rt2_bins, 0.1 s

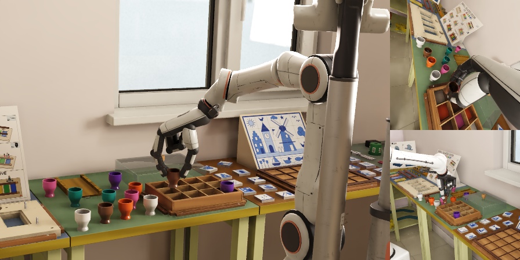R 549 -56 893, 3 2 -100, 88 47 4, 30, tips 21 39 176, 34 91 178, 9 90 177, -14 58 81, -31 59 73. Base. Camera -564 1143 1382, 64 -74 -22, -75 -66 4

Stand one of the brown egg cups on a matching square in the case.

0 120 112 127 129 128 126 225 128 128 128 128 128 128 128 128 128 128 128 128 128 128 128 128 128 128
